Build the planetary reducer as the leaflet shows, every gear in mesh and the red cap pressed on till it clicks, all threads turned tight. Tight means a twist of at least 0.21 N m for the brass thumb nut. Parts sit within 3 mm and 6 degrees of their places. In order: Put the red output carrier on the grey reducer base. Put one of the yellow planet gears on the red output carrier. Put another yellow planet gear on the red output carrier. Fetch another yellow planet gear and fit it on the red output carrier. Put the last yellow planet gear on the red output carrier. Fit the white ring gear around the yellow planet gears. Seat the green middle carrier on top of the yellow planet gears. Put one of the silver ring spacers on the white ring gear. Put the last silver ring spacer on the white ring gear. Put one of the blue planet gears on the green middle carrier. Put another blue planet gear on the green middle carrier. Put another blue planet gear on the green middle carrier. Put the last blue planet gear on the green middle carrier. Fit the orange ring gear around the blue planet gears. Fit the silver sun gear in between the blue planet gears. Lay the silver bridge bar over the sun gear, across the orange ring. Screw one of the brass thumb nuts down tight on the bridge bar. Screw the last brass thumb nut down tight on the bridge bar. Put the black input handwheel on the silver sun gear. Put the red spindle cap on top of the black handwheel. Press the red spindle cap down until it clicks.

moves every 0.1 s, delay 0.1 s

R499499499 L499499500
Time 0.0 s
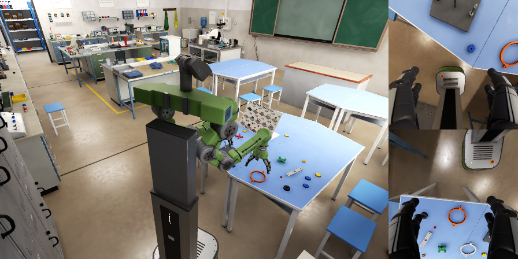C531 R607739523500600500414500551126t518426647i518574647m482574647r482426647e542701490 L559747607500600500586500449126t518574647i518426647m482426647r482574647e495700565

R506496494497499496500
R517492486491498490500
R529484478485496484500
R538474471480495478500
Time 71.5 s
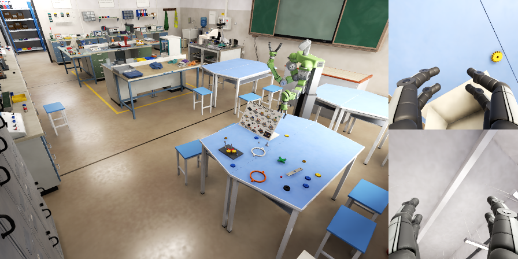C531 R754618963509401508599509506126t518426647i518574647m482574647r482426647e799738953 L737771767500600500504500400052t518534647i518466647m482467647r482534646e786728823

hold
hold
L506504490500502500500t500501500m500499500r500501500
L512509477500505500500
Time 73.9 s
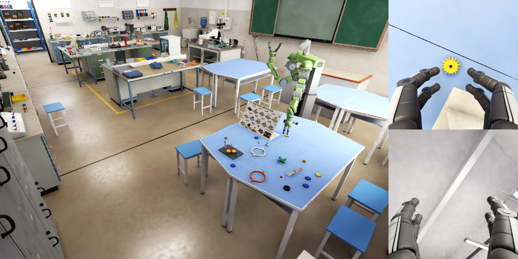C531 R753618964509401508599509505126t518426647i518574647m482574647r482426647e799738954 L741797726500600500451500413053t518534647i518466647m482466646r482534646e778722793

L500514505
L500510503500499501500
L501507501
L501507501
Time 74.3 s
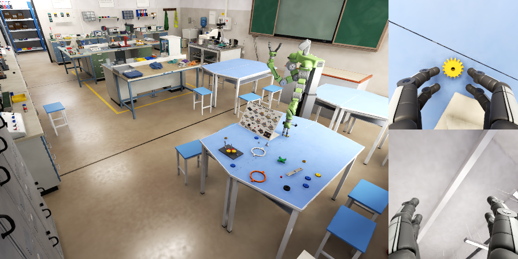C531 R753618963509401508599509505126t518426647i518574647m482574647r482426647e799738954 L740802727500600500452500412053t518534647i518466647m482466646r482534646e778725793

L501506501
L501504500
L501502501
L501501501
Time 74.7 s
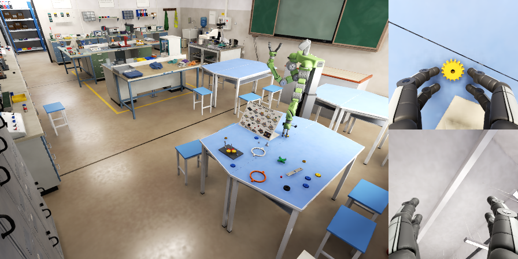C531 R753618964509401508599509505126t518426647i518574647m482574647r482426647e799738954 L740805727500600500452500412053t518534647i518466647m482466646r482534646e778725793

Li500499500
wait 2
Lt500494500i500506500m500506500r500495500
Lt500489500i500512500m500511500r500489500
Lt500488500m500512500r500488500
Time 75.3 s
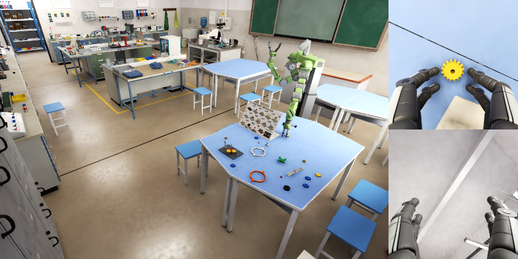C531 R753618964509401508599509505126t518426647i518574647m482574647r482426647e799738953 L740805727500600500452500412052t518533647i518466646m482466646r482534646e778725793

Lt500494500i500510500m500505500r500495500
Lt500500499i500499500m500505500r500495500
Lt500495498i500506498m500503499r500497499
Lt500491497i500511497m500508497r500492497
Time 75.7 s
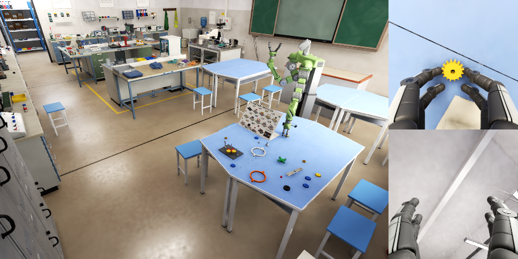C531 R753618964509401508599509505126t518426647i518574647m482574647r482426647e799738954 L740805727500600500452500412039t518527647i518471647m482476647r482524646e778725793

Li500512497m500508497r500492497
Lt500492498
hold
Lm500501500r500499500
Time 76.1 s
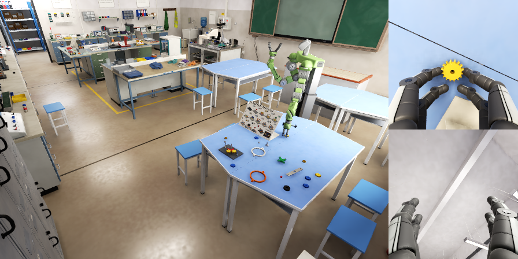C531 R753618964509401508599509505126t518426647i518574647m482574647r482426647e799738954 L740805727500600500452500412038t518525646i518471646m482485644r482516644e778725793

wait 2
L501495501
L501489501
L502481500499498500500
L505476500500494500500
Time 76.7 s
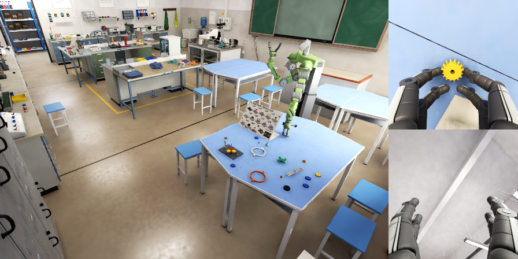C531 R753618963509401508599509506126t518426647i518574647m482574647r482426647e799738954 L740803727500600500452500412038t518525646i518471646m482485644r482515644e778725793

L513471496500487500500
L521469490500479500500
L528470486501473500500
L531471484501470500500
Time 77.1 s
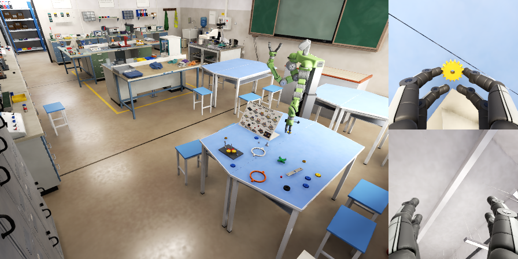C531 R753618964509401508599509505126t518426647i518574647m482574647r482426647e799738954 L745792725500600499469499405038t518525646i518471646m482485644r482515644e781724794

L528470481500469500500
L522470479500471500500
L512474480500478500500
L502481484501487499500
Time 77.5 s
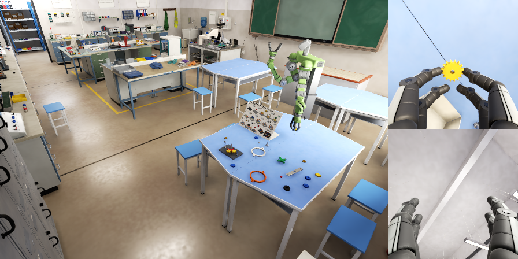C531 R754618963509401508599509506126t518426647i518574647m482574647r482426647e799738954 L756780717499600499512499401038t518525646i518471646m482485644r482515644e786719789

L499490491500494499500
hold
hold
hold
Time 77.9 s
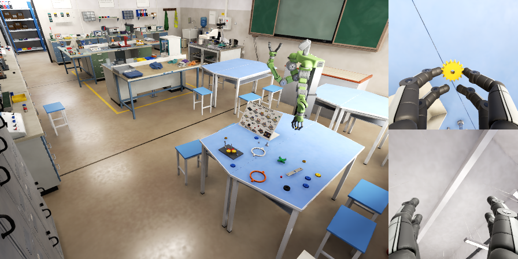C531 R753618963509401508599509505126t518426647i518574647m482574647r482426647e799738954 L756776712500600500524500403038t518525646i518471646m482485644r482515644e785713784

hold
L501498501 B501496503
B504489508
B508480514
